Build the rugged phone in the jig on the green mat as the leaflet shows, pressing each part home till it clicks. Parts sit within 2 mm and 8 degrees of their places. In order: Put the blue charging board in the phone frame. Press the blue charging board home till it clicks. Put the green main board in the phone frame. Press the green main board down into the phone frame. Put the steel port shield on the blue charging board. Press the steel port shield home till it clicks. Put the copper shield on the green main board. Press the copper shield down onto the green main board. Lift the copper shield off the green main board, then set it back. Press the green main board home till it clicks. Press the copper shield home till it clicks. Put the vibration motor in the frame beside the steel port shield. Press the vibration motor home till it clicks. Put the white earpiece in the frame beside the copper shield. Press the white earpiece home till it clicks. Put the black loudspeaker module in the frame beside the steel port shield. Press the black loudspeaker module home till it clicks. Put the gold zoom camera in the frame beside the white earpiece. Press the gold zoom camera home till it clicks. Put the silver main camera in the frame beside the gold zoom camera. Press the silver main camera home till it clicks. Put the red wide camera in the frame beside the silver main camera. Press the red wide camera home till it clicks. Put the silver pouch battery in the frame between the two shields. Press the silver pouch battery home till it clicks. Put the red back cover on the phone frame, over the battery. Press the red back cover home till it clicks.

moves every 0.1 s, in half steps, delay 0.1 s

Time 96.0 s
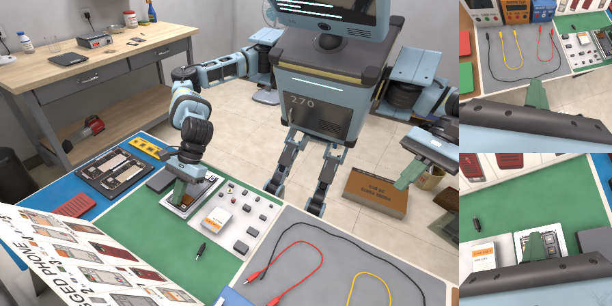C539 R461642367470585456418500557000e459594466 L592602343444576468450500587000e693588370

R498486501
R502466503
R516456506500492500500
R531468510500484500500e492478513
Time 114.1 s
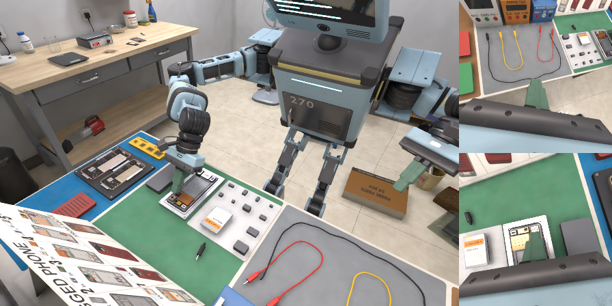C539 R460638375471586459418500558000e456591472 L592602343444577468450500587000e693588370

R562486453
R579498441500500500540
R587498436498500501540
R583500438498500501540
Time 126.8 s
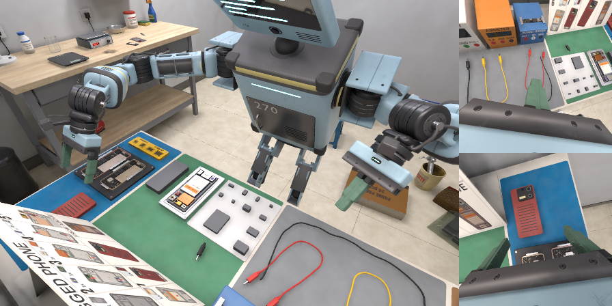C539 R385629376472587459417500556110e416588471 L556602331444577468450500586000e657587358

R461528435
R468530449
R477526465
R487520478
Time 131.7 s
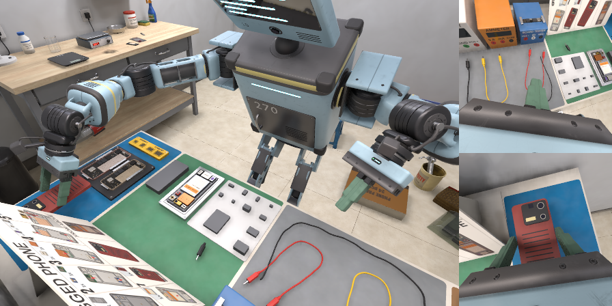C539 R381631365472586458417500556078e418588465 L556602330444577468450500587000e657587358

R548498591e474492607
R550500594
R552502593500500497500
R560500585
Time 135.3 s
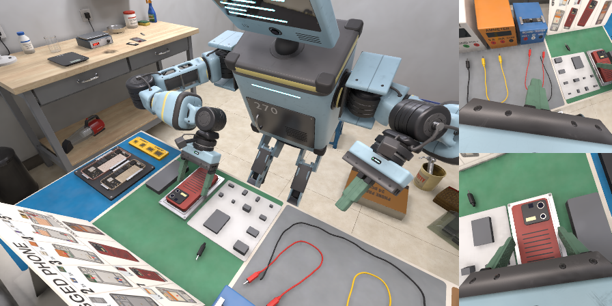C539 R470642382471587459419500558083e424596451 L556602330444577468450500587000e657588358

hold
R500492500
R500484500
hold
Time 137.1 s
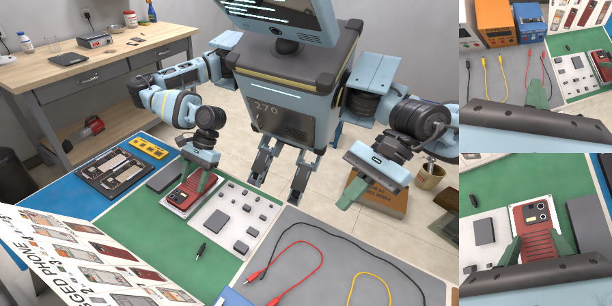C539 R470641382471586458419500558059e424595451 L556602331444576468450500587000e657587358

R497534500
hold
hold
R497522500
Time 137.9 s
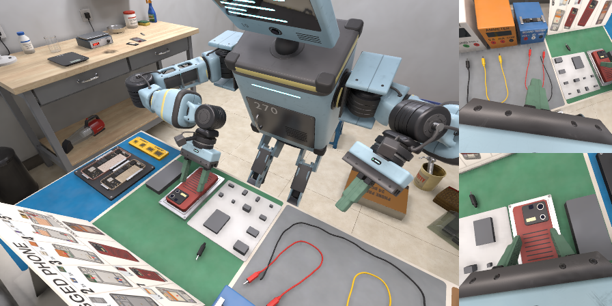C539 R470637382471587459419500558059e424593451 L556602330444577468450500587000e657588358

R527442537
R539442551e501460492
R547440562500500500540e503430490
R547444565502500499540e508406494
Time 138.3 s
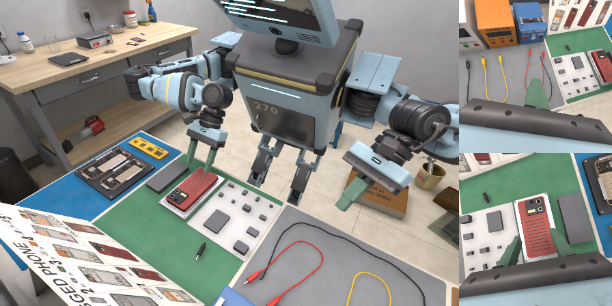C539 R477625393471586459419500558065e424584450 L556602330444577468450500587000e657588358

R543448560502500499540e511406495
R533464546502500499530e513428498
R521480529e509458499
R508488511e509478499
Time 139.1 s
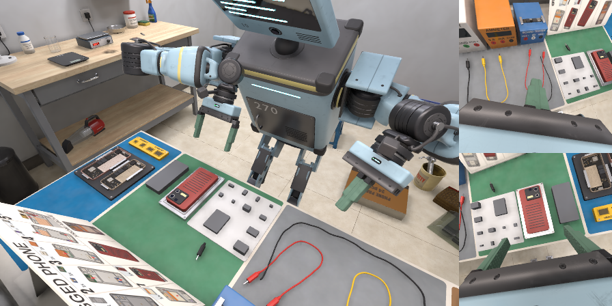C539 R484616403471587459418500558110e427567449 L556602330444577468450500587000e657588358

L500500500500500500540
R500500500 L500500500500500500540
L500500500500500500540
L500500500500500500540
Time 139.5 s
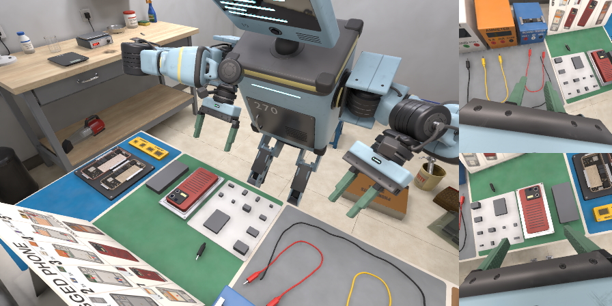C539 R484616403471587459418500558110e427568449 L556602330444577468450500587050e657588358

L500500500500500500540
L500500500500500500540
L500500500500500500530
hold
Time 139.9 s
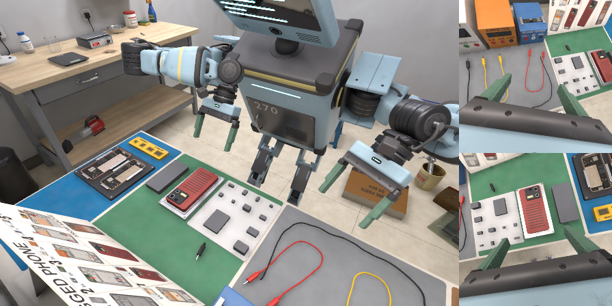C539 R484616403471587459419500558110e427567449 L556602330444577468450500587108e657588358

hold
hold
hold
hold
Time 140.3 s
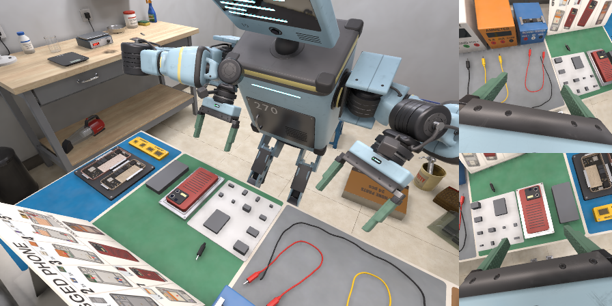C539 R484616403471587459418500558110e427567449 L556602330444577468450500587109e657588358

hold
hold
hold
hold
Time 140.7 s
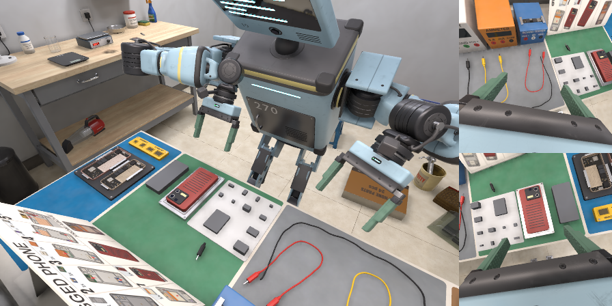C539 R484616403471587459418500558110e427567449 L556602330444577468450500587109e657588358

done
